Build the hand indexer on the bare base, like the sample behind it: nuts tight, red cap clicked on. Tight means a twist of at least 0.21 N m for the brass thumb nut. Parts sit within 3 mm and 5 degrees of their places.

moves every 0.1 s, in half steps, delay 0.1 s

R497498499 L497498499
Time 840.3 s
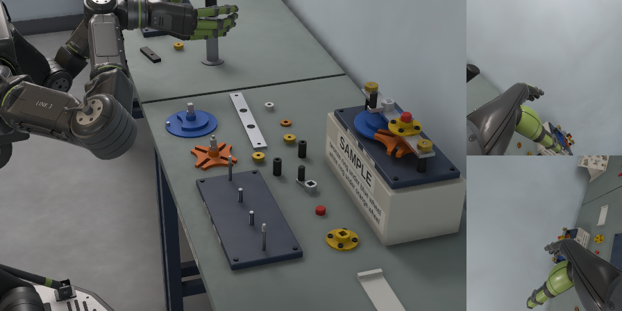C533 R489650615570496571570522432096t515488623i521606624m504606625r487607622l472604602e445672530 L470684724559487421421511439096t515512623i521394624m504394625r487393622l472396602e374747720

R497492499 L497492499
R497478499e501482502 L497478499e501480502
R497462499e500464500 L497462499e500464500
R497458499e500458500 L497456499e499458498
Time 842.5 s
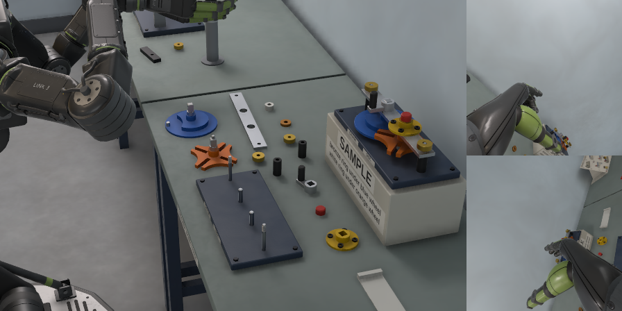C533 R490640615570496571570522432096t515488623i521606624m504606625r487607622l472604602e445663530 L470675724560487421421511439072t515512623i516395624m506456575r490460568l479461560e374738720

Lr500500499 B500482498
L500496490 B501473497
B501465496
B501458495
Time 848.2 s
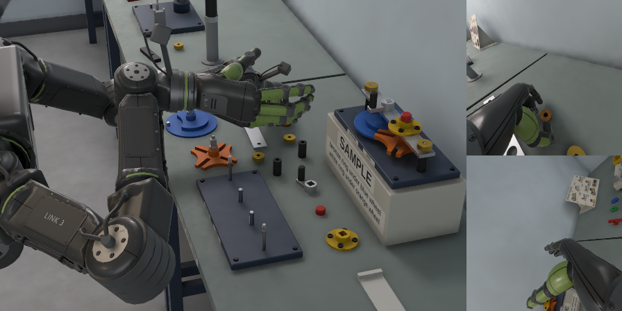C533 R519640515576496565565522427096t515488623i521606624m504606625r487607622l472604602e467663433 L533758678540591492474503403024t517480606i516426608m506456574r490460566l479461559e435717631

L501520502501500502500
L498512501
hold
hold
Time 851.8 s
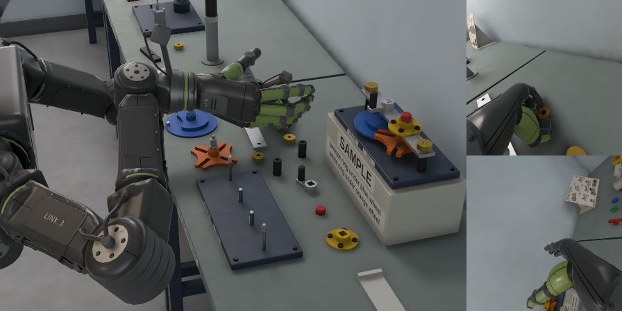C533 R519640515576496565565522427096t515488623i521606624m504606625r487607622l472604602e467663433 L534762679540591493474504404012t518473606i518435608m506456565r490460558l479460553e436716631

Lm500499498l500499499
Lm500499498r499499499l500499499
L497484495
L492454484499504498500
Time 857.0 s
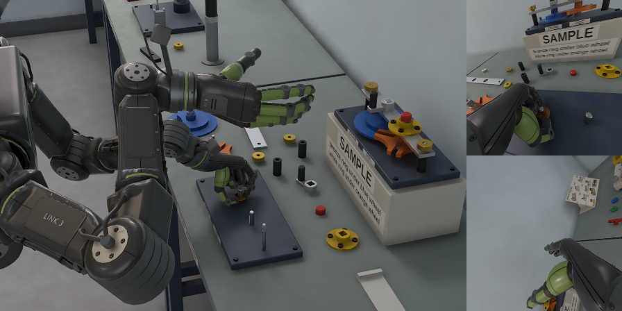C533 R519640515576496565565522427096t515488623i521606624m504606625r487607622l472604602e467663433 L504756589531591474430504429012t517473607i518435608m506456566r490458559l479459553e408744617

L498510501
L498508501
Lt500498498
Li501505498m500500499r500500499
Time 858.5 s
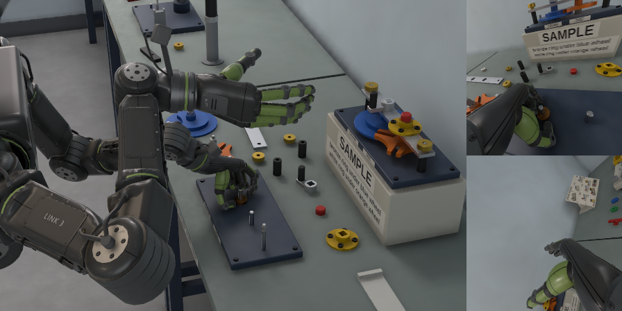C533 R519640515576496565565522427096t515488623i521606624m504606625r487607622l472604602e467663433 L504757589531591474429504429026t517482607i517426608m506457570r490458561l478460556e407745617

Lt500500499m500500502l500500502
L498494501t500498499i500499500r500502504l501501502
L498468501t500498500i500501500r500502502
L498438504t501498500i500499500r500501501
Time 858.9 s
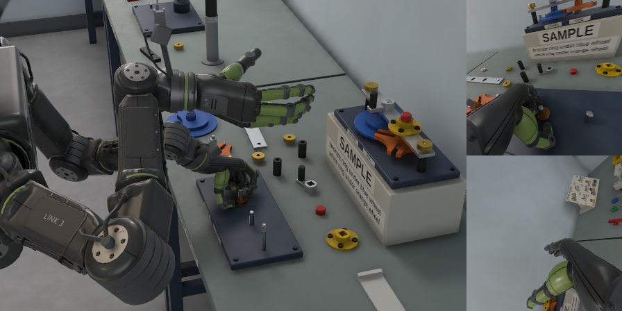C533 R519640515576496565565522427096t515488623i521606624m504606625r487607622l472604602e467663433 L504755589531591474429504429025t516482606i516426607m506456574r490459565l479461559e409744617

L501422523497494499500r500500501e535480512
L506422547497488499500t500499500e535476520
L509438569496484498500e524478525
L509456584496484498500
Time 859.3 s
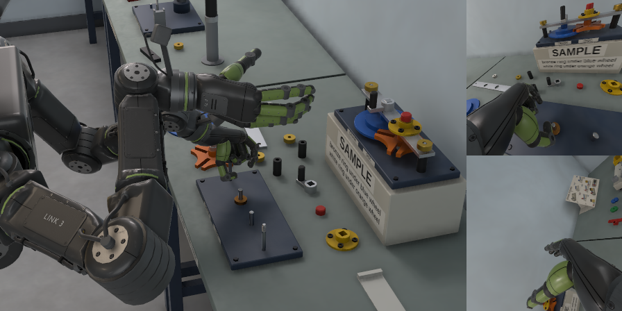C533 R519640514576496565565522427096t515488623i521606624m504606625r487607622l472604602e467663433 L505740598534590475435503424024t516480606i516425607m506456574r490459566l479461559e415740621

L510470593498482497500
L512482596497482495500
L513494597497482495500
L512502599498482497500
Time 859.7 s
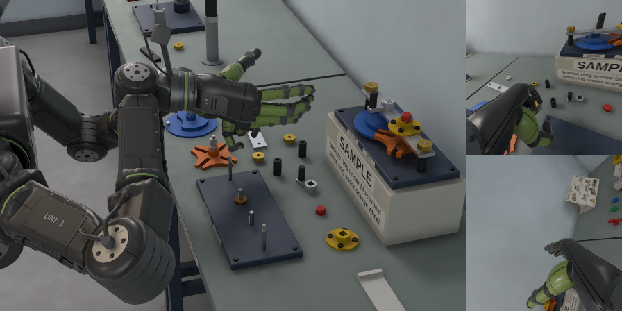C533 R519640515576496565565522427096t515488623i521606624m504606625r487607622l472604602e467663433 L509736620540589477446503416024t516480606i516425607m506456574r490459566l479461559e415737627

L512514596498482497500e486490529
L512526591498482494500
L507538578499482496500
L505544560498484497500
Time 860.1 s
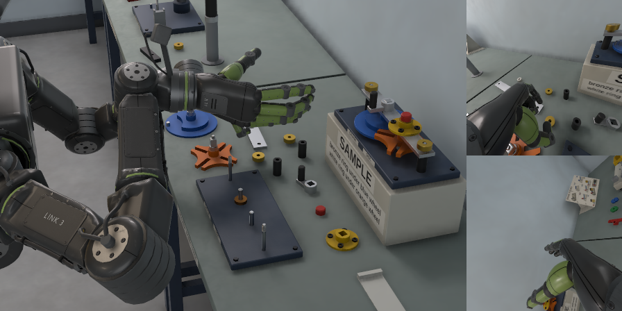C533 R519640515576496565565522427096t515488623i521606624m504606625r487607622l472604602e467663433 L512741639545588481458502409024t516480606i516425607m506456574r490459566l479461559e411736632

L503530532
hold
hold
hold
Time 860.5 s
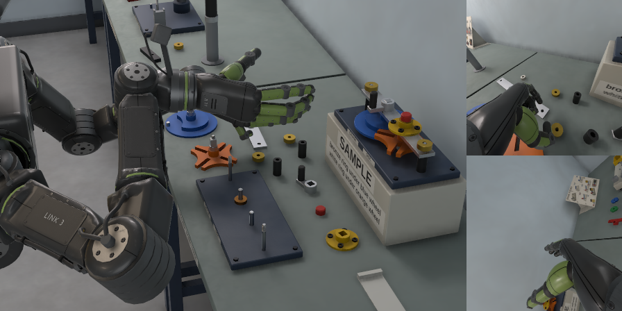C533 R519640515576496565565522427096t515488623i521606624m504606625r487607622l472604602e467663433 L512745644546587482461502408024t516480606i516425607m506456574r490459566l479461559e410736632

hold
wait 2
L499498498
hold
hold
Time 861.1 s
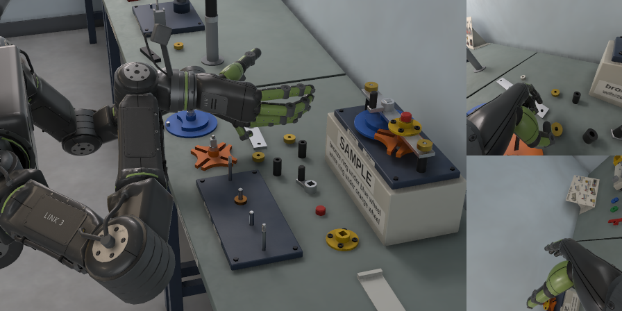C533 R519640515576496565565522427096t515488623i521606624m504606625r487607622l472604602e467663433 L513746643546587482461502408024t516480606i516425607m506456574r490459566l479461559e410736632

hold
Lt500501501i499499502
Lt501505508i498493510
Lt503514516i498481517
Lt499524516i499475514
Lt497525508i501481506
Lt500518501
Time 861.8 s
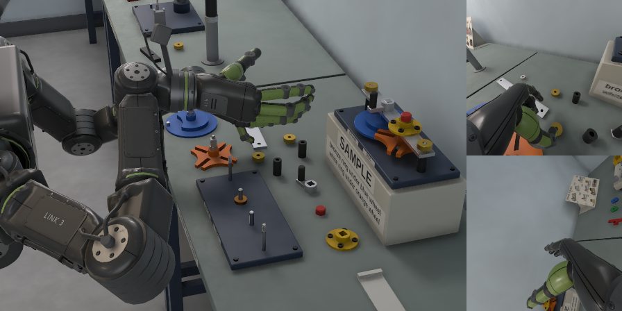C533 R519640515576496565565522427096t515488623i521606624m504606625r487607622l472604602e467663433 L513746643546587482461502408055t517499624i514401625m506456574r490459566l479461559e410736632

Lt499508499i501496499
hold
Lt498501500
Li500499500
L498498501t500497501i500506502
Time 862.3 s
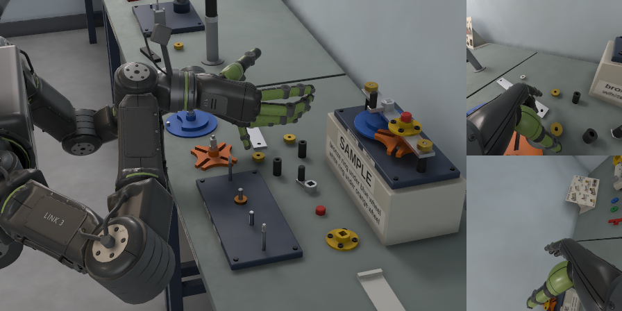C533 R519640515576496565565522427096t515488623i521606624m504606625r487607622l472604602e467663433 L513746643546587482461502408071t515512623i515395624m506456574r490459566l479461559e410736632

L500484522499494498500t500487502i500511502
L504466545499488496500t500487501i500512501
L507464570499484496500t500488500i500511500
L509472588498482497500t500492499i500509499
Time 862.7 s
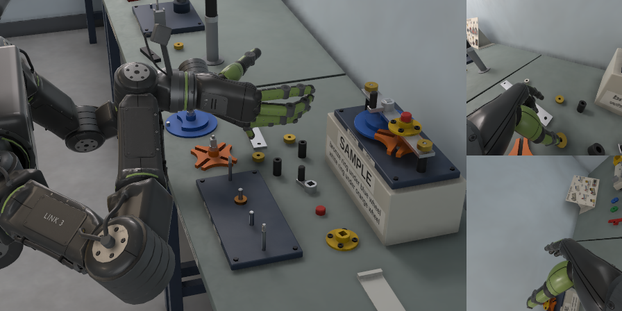C533 R519640515576496565565522427096t515488623i521606624m504606625r487607622l472604602e467663433 L514741650549586485467502406053t515500625i515407626m506456574r490459566l479461559e412735633

L512482596497482495500t500489500i500511500e518472526
L512492599498482494500t500486500i500512500e517472525
L510500600498480494500t500488500i500511500e517474518
L512508599501480494500t500498500i500503500
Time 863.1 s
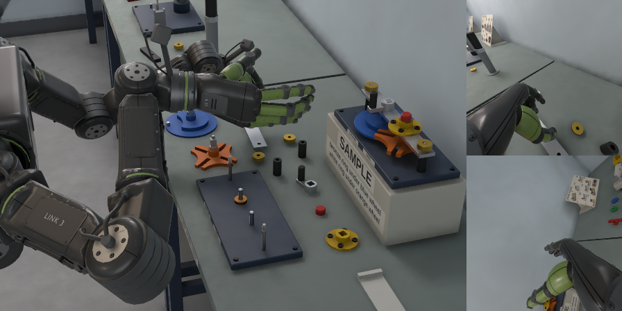C533 R519640515576496565565522427096t515488623i521606624m504606625r487607622l472604602e467663433 L517739675554584491482501402030t515485624i515422626m506456574r490459566l479461559e417728639

L511520594501480494500t500501500i500502500
L511530587499480496500t500498500i500502500
L509538569499482496500
L505540550501486494500t500499500
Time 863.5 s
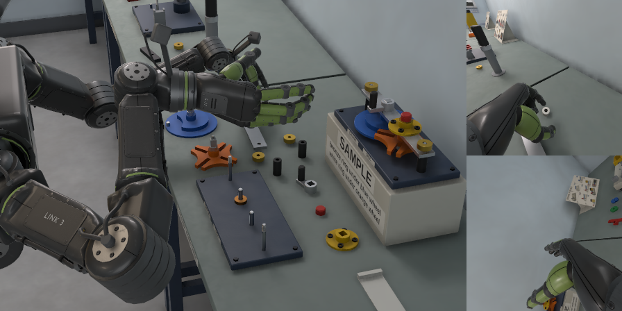C533 R519640515576496565565522427096t515488623i521606624m504606625r487607622l472604602e467663433 L520745694557582498496500400027t515483624i515425625m506456574r490459566l479461559e422722640

L501528526502492496500t500495499i500506499m500500499r500500499
Lt500498500i500502500m500500501r500501500
L499498498i500499500
L499498498m500500501
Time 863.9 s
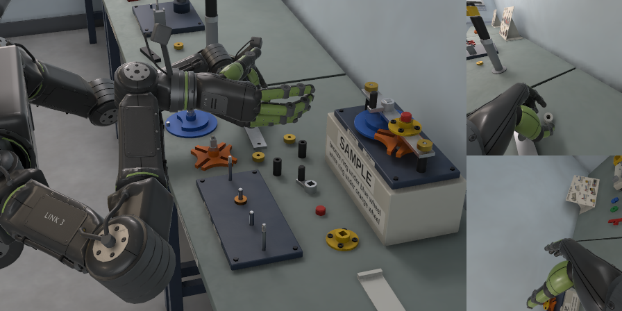C533 R519640515576496565565522427096t515488623i521606624m504606625r487607622l472604602e467663433 L521749698558581501500501400023t515480624i515428625m506457574r490460566l479461559e423721640

hold
Lr500499500
L502512503
L506528505498498501500
L506536505
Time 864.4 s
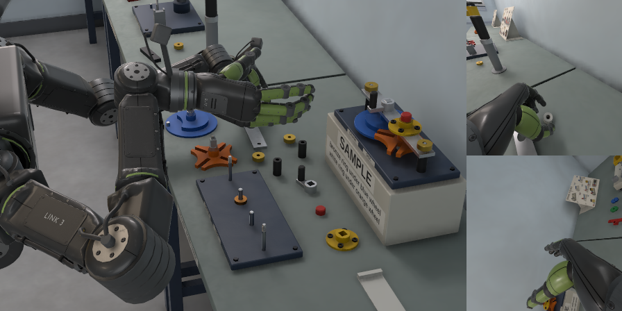C533 R519640515576496565565522427096t515488623i521606624m504606625r487607622l472604602e467663433 L521751699558581501500501400024t515480624i515426625m506456575r490460566l479461559e425721639

L504534502
L500522500
hold
hold
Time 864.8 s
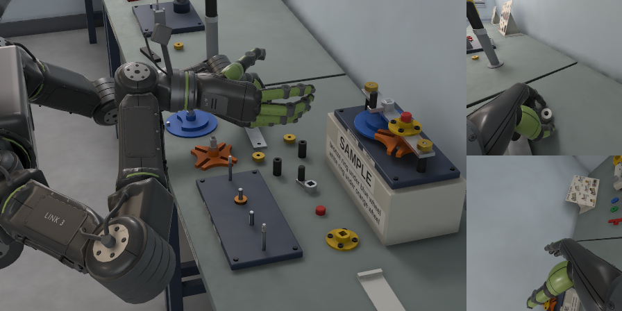C533 R519640515576496565565522427096t515488623i521606624m504606625r487607622l472604602e467663433 L523758699558582501500500400024t515480624i515426625m506456575r490459566l479461559e426720638

hold
Lt500496500i500503500
Lt500495500i500505500
Lt500495500
Lt499495500i499505500
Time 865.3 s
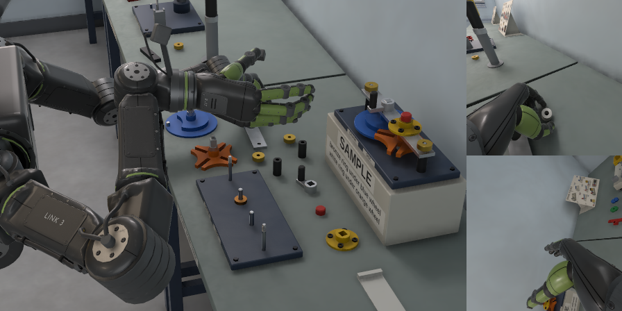C533 R519640515576496565565522427096t515488623i521606624m504606625r487607622l472604602e467663433 L523758699558582501501500400018t516476624i515430625m506457574r490459566l479461559e426720638

Lt499496500i499505500
Lt500496500i500505500
Lt500495500i501505500
Lt500495500i501505500
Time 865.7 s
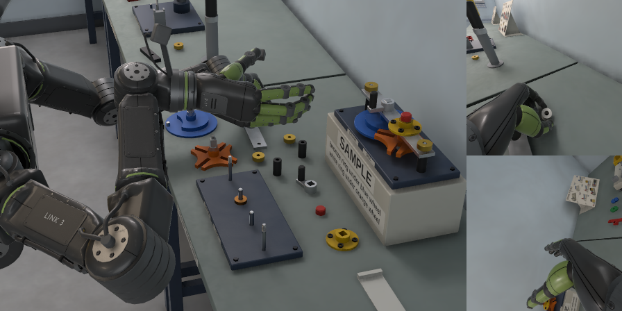C533 R519640515576496565565522427096t515488623i521606624m504606625r487607622l472604602e467663433 L523758699558582501501500400011t516472625i515435626m507457574r490459566l479461559e426720638

Lt499498500i500503500
Lt500496499i500505499m500500499
Lt500491497i501509497m500500497r500500497l500500498
Lt500493498i501507498
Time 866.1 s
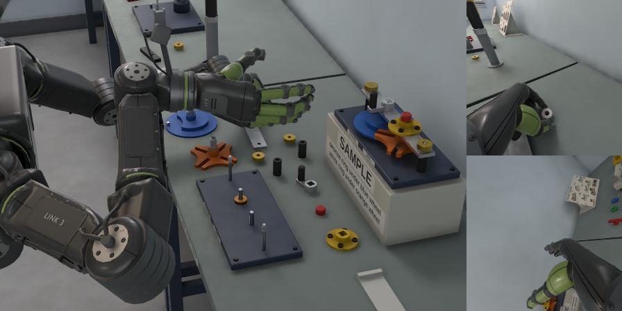C533 R519640515576496565565522427096t515488623i521606624m504606625r487607622l472604602e467663433 L523758699558582501501500400009t516471625i515436626m507456573r490459565l479461559e426720638

Lt500495498i501505498m500500497l501500497
Lm500500497r500500497
Lm500500497l501500498
Lm500500497r500500497l500500498
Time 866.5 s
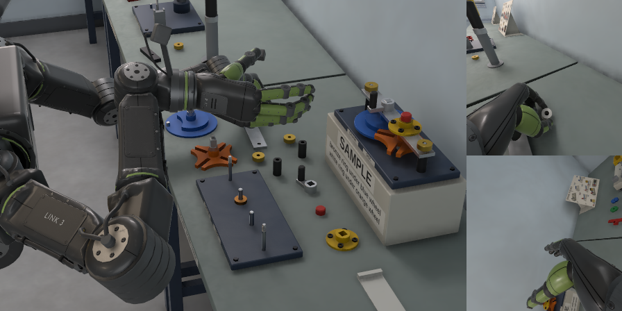C533 R519640515576496565565522427096t515488623i521606624m504606625r487607622l472604602e467663433 L522758699558582501501500400009t515471624i516436625m507456569r491460561l479461556e426720638

hold
L499496498m500500497r499499498l500499499
L497476488502504499500
L495450472502508499500
L491444448500510500500t501494499r500499499l500499499
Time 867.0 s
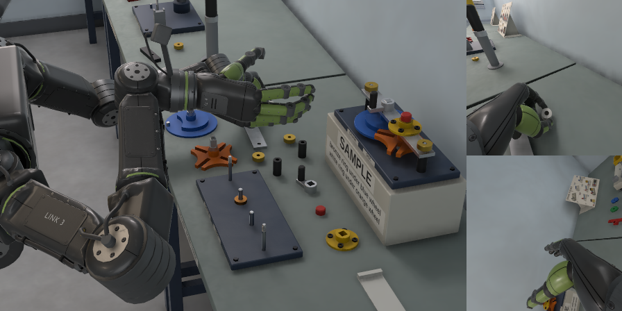C533 R519640515576496565565522427096t515488623i521606624m504606625r487607622l472604602e467663433 L522753696558581500498501400009t515471624i516436625m507456566r490459559l479460554e424722639

L490448425500514500500t501493499i501507499e470526499
L488458409500518500500t501491498i501508498m500499499r500499498l500499498
L488466404498518501500t501490498i501509498m500499498r500499498
L488474401498518501500t501490497i501511497r500499498
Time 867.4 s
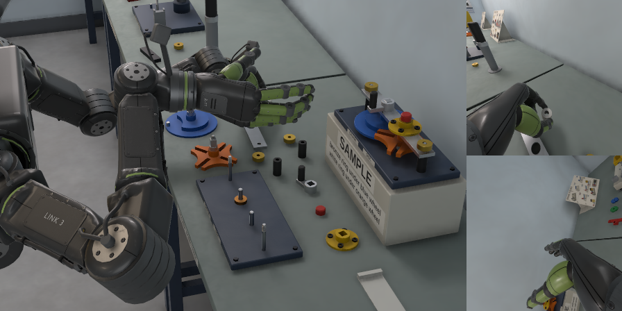C533 R518640515576496565565522427096t515488623i521606624m504606625r487607622l472604602e467663433 L520744680558581494488501401009t515470624i516436625m507456565r490458558l478459553e419727638

L490478400500520500500t501488497i501512496m500500498l500500499
L490482400500520500500i502512496r500499499
L488484401498518501500e487518485
L489488399498518501500e490516485
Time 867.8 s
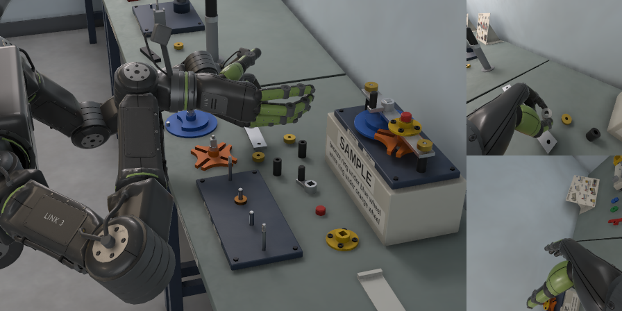C533 R519640515576496565565522427096t515488623i521606624m504606625r487607622l472604602e467663433 L517739655556581485473501404009t515470624i515437625m507455563r490457556l478459551e414734633

L489488399500518500500
L487490400500518500500
L487492400498518501500
L488494401498518501500
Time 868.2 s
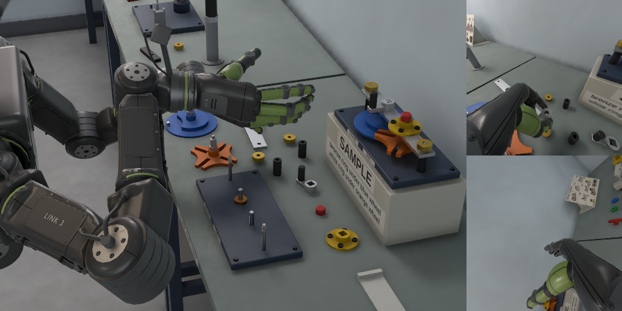C533 R519640515576496565565522427096t515488623i521606624m504606625r487607622l472604602e467663433 L515737633554582478461501408009t515470624i516437625m507456563r490457556l478459551e413738628

L490496400500518500500t501490497i501509497m500499500
L488496401500518500500t501494499i500505499e502510474
L488498401500518500500t501495499i500504499m500500501r500501500e505508475
L488500401498518501500t501496499m500501502r500501501l501500501
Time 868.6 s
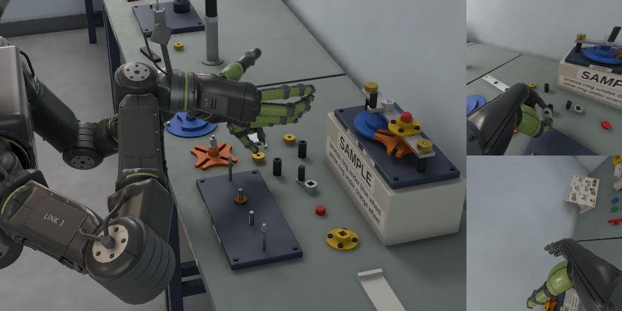C533 R519640515576496565565522427096t515488623i521606624m504606625r487607622l472604602e467663433 L512737610550582471449501414010t516470624i515436625m507455563r490457556l478459551e413741621

L488502401498518501500
L488502401500518500500m500500502r500500502e508500487
L488504401499518498500e513492505
L489508406500518500500t500494498i501507498l500500501e518490505
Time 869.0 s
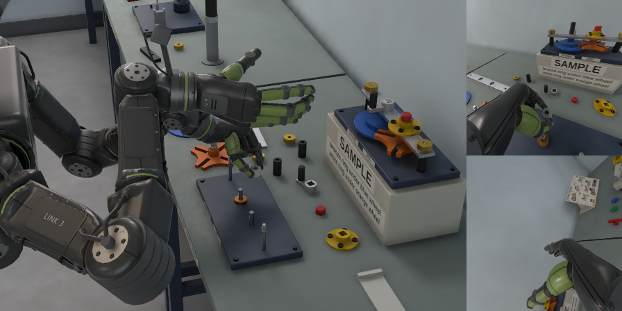C533 R519640514576496565565522427096t515488623i521606624m504606625r487607622l472604602e467663433 L510738588546581465438501422010t516471624i515436625m507456565r490458558l479459552e415741617

L489512406498518501500t500492498i501508498r499500499e518492495
L490516425497514499500t500495499i501505499m500500499e513492498
L491524448500510500500m499500500e504498499
L495518475500506500500r500501500
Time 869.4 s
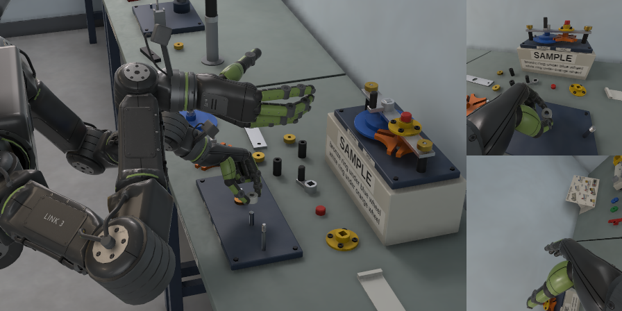C533 R519640514576496565565522427096t515488623i521606624m504606625r487607622l472604602e467663434 L508742571542582460430501429009t516470624i515436625m507456565r490458558l478459553e418740617

Lr500500501
Lm500500501
hold
hold
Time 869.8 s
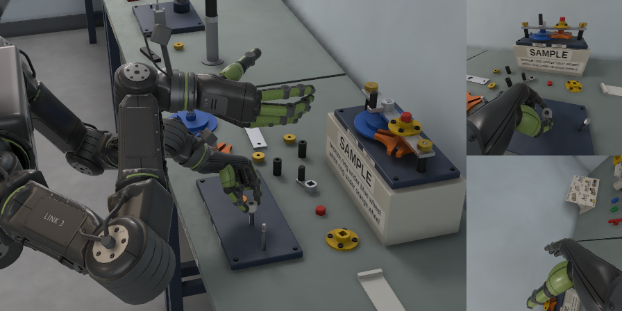C533 R519640515576496565565522427096t515488623i521606624m504606625r487607622l472604602e468663434 L507743569541582459429501430009t516470624i516436625m506456566r490458559l478459553e418740616

hold
hold
hold
L498498504
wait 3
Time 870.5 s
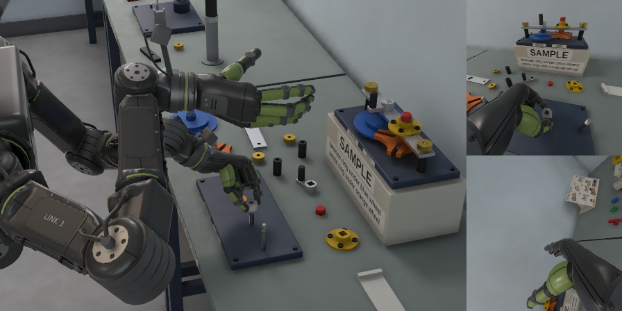C533 R519640515576496565565522427096t515488623i521606624m504606625r487607622l472604602e467663434 L507743570541582459429501430009t516470624i516436625m506456566r490458559l478459553e418740617

hold
L497504499
L499508498
L497510499
L498510501
L498510504
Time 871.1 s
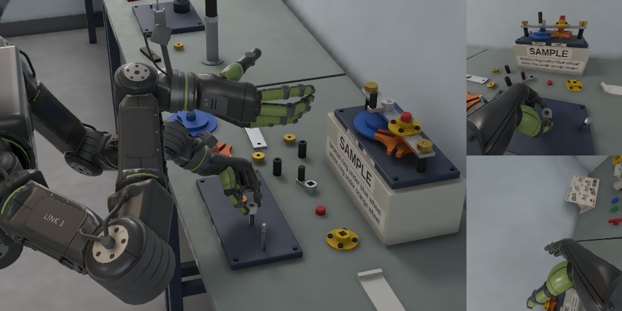C533 R519640515576496565565522427096t515488623i521606624m504606625r487607622l472604602e467663434 L507745569541582459429500430009t516470624i516436625m506456566r490458559l478459553e417741616

L497508502
L498508501
L498510501
L498510501
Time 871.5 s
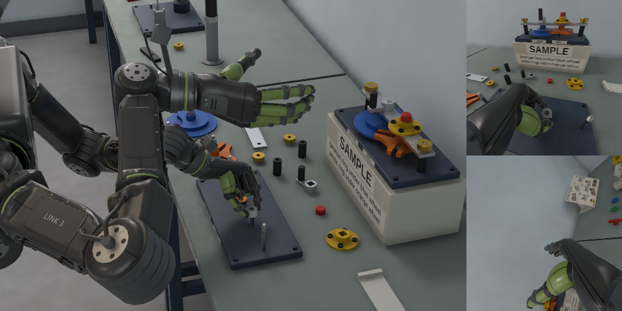C533 R519640515576496565565522427096t515488623i521606624m504606625r487607622l472604602e467663434 L508748570541582459429500430009t516470624i516436625m506456566r490458559l478459553e415741616

L498508501
L498508501
L497510502
L496510501
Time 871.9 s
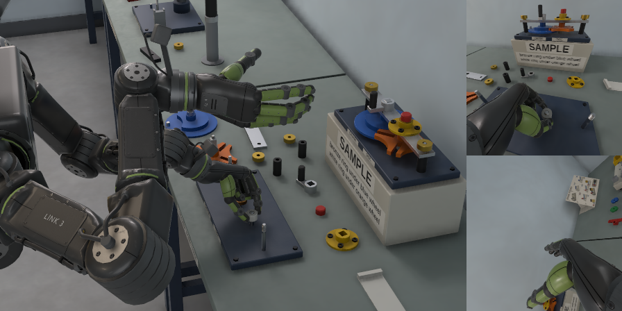C533 R519640515576496565565522427096t515488623i521606624m504606625r487607622l472604602e467663434 L508750570541581459429501430009t516470624i516436625m506456566r490458559l478459553e414742616

L497508499
L498508501
L498510501
L498510501
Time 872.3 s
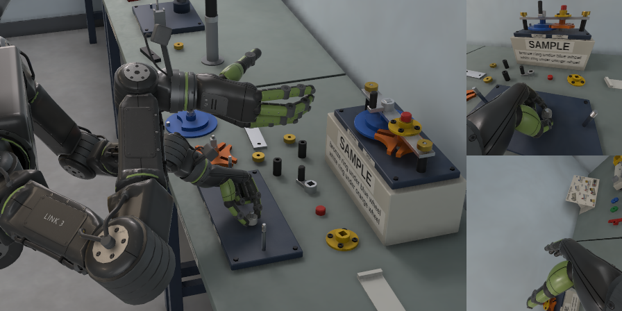C533 R519640515576496565565522427096t515488623i521606624m504606625r487607622l472604602e467663434 L507753569541582459429500430009t516470624i516436625m506456566r490458559l478459553e413743616

L498506501
hold
Lt500494498i500507498
L498502501t500493498i501508498m500500499r500500499
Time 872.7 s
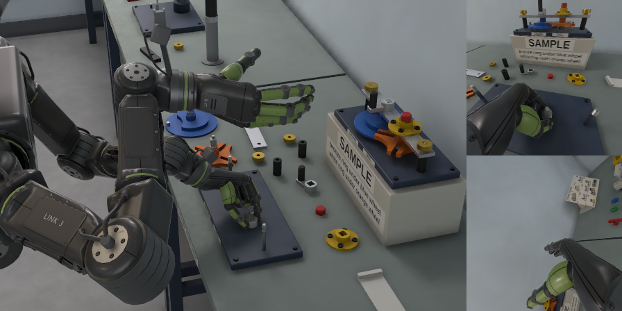C533 R519640515576496565565522427096t515488623i521606624m504606625r487607622l472604602e467663434 L507754569541581459429501430009t516470624i516436625m506456566r490458559l478459553e413743616

Lt500492498i501509497m500500498r500500498l500500499
Lt500495499i501505499m500500499r500500499
L497500502t500499500i500501500m500500501r500500501l501500500
L498498501t500502500i500498500l500500501
Lt500504500i500496500r500500501
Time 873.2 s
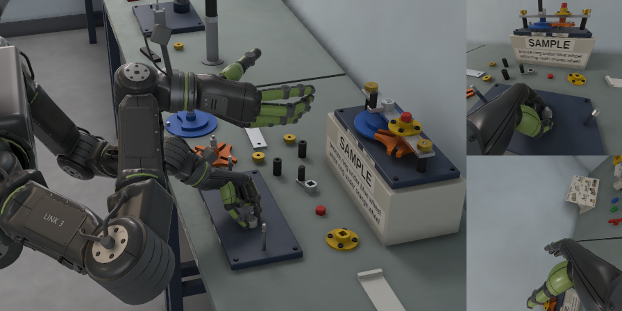C533 R519640515576496565565522427096t515488623i521606624m504606625r487607622l472604602e468663434 L507754570541581459429501430010t516471624i515436625m506456565r490458558l478459552e413743616

L497496499t500506500i500493500m500500502r500500501l500500501
Lt499507500i500493500m500502504r500502503l500500502
Lt499504500m500501504r500502504l501502503
Li499499500m500500506l501502503
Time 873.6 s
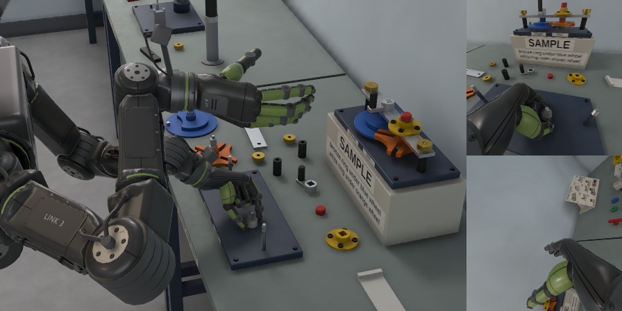C533 R519640515576496565565522427096t515488623i521606624m504606625r487607622l472604602e468663434 L507753569541582459429500430018t516476624i515430625m506456567r490458560l478459554e413743616

Lr500501503l501501503
L499488506t500501500i499500500r500500502l501501502e507494510
L501462516497504499500m500500502r500500502l500500502
L505444533495510496500r500500502l500500502
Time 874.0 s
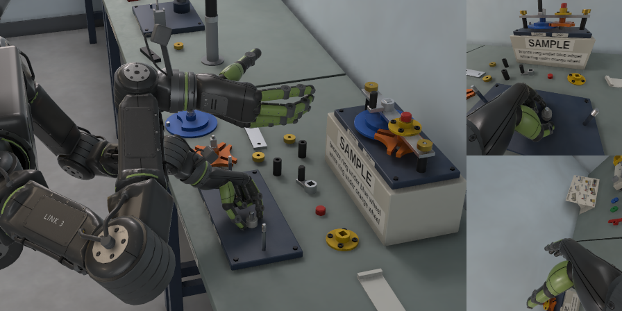C533 R519640515576496565565522427096t515488623i521606624m504606625r487607622l472604602e467663434 L508752570541581459429500430021t515478624i515428625m506457573r490460564l479461558e414741618

L511442555493518493500i501500500
L516448576490522492500
L519458589487522492500e482462583
L520468593487524492500
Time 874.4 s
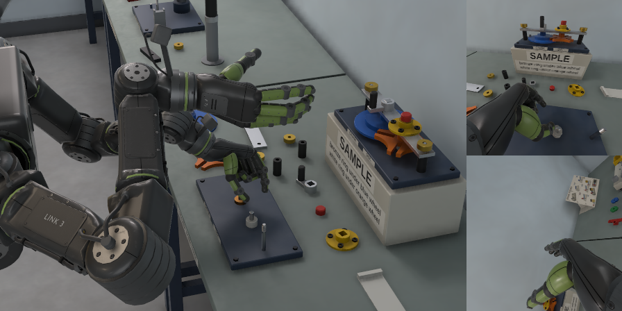C533 R519640515575496565565522427096t515488623i521606624m504606625r487607622l472604602e468663434 L511740583538577448420500440021t515479624i515428625m506457574r490460566l478461560e412735633

L519478596487524492500
L522486596487522492500
L522496596488522493500
L522502596488522493500
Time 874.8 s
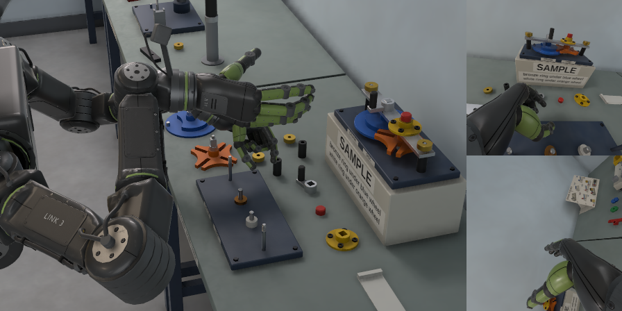C533 R519640515576496565565522427096t515488623i521606624m504606625r487607622l472604602e467663433 L515737601533570437412499453021t515479624i516428625m506457574r490460566l478461560e409728644

L521508595487522495500
L519514584487520495500
L515522565488516493500
L509522542492512496500
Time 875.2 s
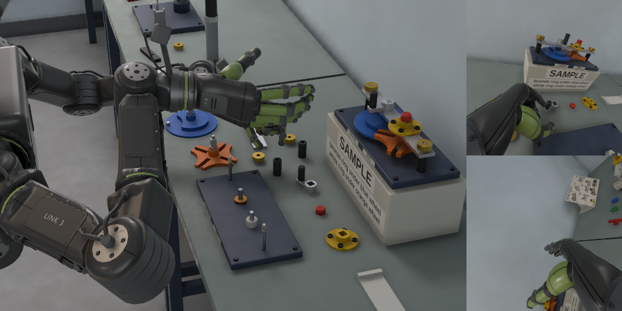C533 R519640515576496565565522427096t515488623i521606624m504606625r487607622l472604602e467663433 L521739623523562425405499469021t515479624i516428625m506457574r490460566l478461560e411721649

L502510518
hold
hold
hold
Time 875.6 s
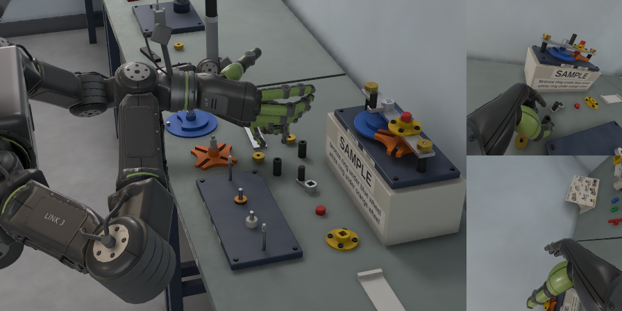C533 R519640515576496565565522427096t515488623i521606624m504606625r487607622l472604602e467663433 L522742627521560423404500473021t515479624i516428625m506457574r490460566l478461560e413721648

hold
L500500500
L499500498
L498498497
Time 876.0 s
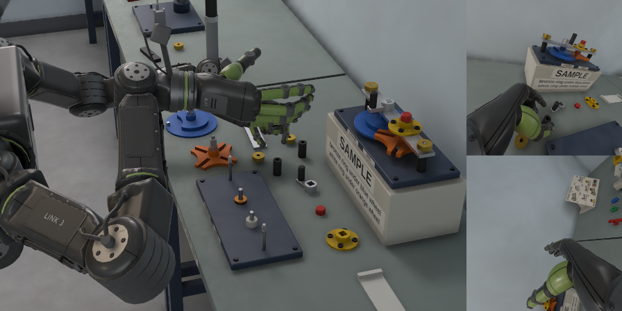C533 R519640515576496565565522427096t515488623i521606624m504606625r487607622l472604602e467663433 L522742627521560423404499473021t515479624i516428625m506457574r490460566l478461560e413721648

hold
hold
L505512489502502499500
L511526480
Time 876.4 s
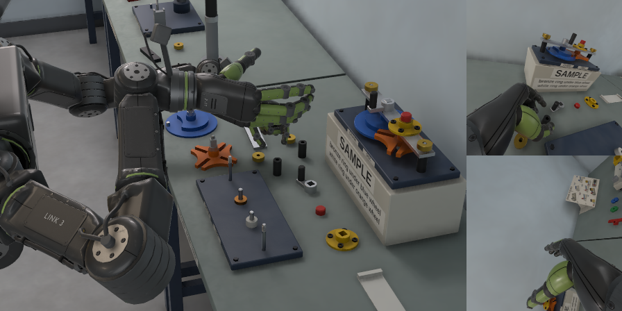C533 R518640515576496565565522427096t515488623i521606624m504606625r487607622l472604602e467663433 L522743626521560423404500474021t515479624i516428625m506457574r490460566l478461560e413722647

L512534482
L507538488
L501536494
L499532498
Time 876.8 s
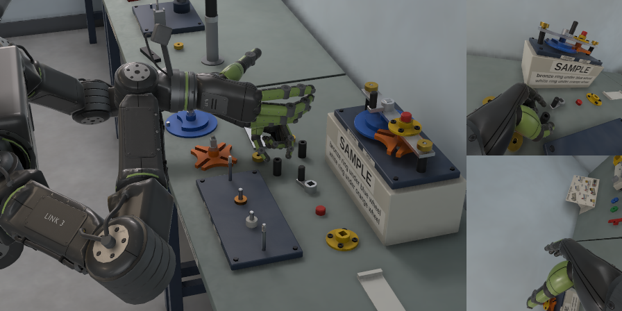C533 R519640515576496565565522427096t515488623i521606624m504606625r487607622l472604602e467663433 L524751623521560423403500474021t515479624i516428625m506457574r490460566l478461560e415725643

L498518501
hold
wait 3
L497496499
hold
